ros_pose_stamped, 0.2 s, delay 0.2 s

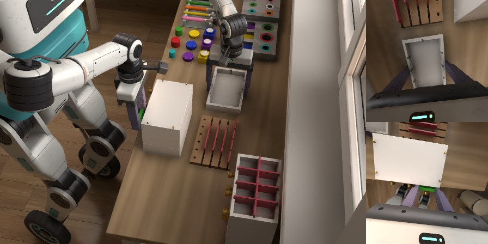R 389 -42 112, 5 1 -100, 24 -97 0, 49. L 538 264 17, 0 0 -100, -97 -24 0, 110. Base. Camera 871 -745 1090, -28 58 -76, 90 44 0
right_pose: {position: {x: 0.3887, y: -0.0419, z: 0.1121}, orientation: {x: -0.992, y: -0.120, z: -0.026, w: 0.004}}
right_gripper: {position: 0.0494}
left_pose: {position: {x: 0.5385, y: 0.2644, z: 0.0168}, orientation: {x: -0.788, y: 0.615, z: 0.000, w: 0.000}}
left_gripper: {position: 0.1099}
base: {forward: 0.0000, left: 0.0000, turn_left: 0.000}

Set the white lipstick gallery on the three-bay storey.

right_pose: {position: {x: 0.3887, y: -0.0421, z: 0.1123}, orientation: {x: -0.992, y: -0.120, z: -0.026, w: 0.004}}
right_gripper: {position: 0.0644}
left_pose: {position: {x: 0.5386, y: 0.2643, z: 0.0168}, orientation: {x: -0.788, y: 0.615, z: 0.000, w: 0.000}}
left_gripper: {position: 0.0997}
base: {forward: 0.0001, left: 0.0000, turn_left: 0.000}
